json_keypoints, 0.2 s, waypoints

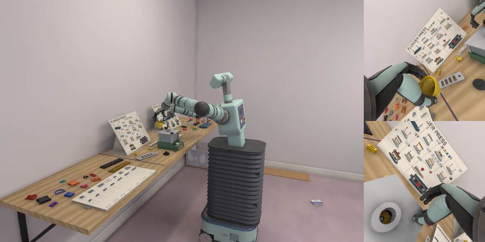R 591 64 152, -1 0 -100, 99 15 -1, 35, tips 12 15 105, 20 63 105, 5 62 105. L 466 387 287, 0 -1 -100, -100 0 0, 48, tips 11 -9 104, 20 -68 105, 6 -70 105. Base. Camera -332 1917 687, 37 -90 -22, -92 -38 1
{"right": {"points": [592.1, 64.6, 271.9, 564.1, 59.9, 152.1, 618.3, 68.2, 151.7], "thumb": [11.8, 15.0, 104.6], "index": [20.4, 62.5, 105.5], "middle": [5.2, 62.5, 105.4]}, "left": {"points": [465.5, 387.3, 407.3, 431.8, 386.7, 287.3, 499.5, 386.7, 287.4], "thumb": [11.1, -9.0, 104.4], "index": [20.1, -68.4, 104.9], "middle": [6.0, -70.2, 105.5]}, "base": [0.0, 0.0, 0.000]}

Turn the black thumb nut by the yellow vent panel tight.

{"right": {"points": [579.1, 39.2, 272.1, 552.6, 34.3, 152.2, 605.1, 44.1, 152.1], "thumb": [12.7, 16.4, 104.5], "index": [20.3, 61.5, 105.4], "middle": [5.6, 62.2, 104.8]}, "left": {"points": [465.7, 385.6, 407.8, 439.5, 385.4, 287.7, 492.2, 385.3, 287.8], "thumb": [13.2, -21.1, 103.4], "index": [19.3, -61.9, 104.2], "middle": [6.1, -65.1, 104.6]}, "base": [0.2, 0.3, 0.001]}
